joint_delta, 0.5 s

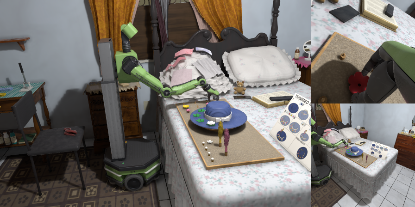R joints 44 -1 63 -69 8, 715 -140 39, 1 9 -100, 100 -10 0, 25, tips 15 17 125, 15 69 126, 7 44 67, -10 41 60. Torso joints 534. Base. Camera 139 -2205 872, 5 93 -36, 99 -8 -7

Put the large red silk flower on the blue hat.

R567514585345517485t500504500i500495499m500500501r500500501 B500500500
